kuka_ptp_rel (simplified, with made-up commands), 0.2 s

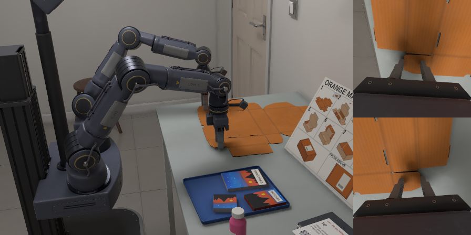R joints -10 36 -1 75 -19 72 19, 545 -175 19, 0 3 -100, -6 -100 -3, 41. L joints -12 40 -4 69 -17 75 11, 565 170 19, -1 -3 -100, -5 -100 3, 41. Torso joints 268. Base. Camera 238 -1474 733, 11 90 -42, 99 -15 -6

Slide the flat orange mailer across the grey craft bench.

R: PTP_REL {A1 -1.19, A2 -1.25, A3 -0.34, A4 1.81, A5 -1.19, A6 0.23, A7 0.91}
R: GRIP(40.1)
L: PTP_REL {A1 -1.46, A2 -1.70, A3 -0.49, A4 2.74, A5 -1.24, A6 -0.80, A7 1.50}
L: GRIP(39.9)
